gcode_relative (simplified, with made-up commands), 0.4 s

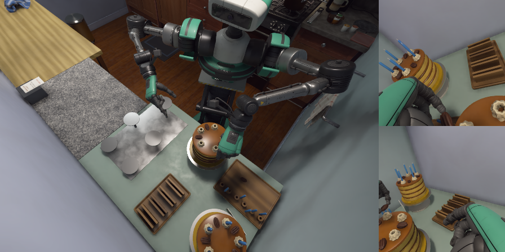R 406 -193 277, 8 75 -65, 100 -8 3, 60, tips 15 -5 124, 15 98 125, 6 44 74, -10 40 66, -22 39 60. L 547 66 243, -1 -6 -100, -100 7 0, 17, tips 15 -25 125, 15 -68 126, 6 -44 67, -10 -41 60, -21 -40 55. Base. Camera 824 11 887, -48 -13 -87, -28 96 1

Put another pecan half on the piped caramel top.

T1 G91 G1 X0.0 Y0.0 Z0.0 A0.0 B0.0 C0.0 S60.2
T2 G91 G1 X-11.0 Y-41.9 Z1.3 A0.1 B0.0 C0.6 S1.3
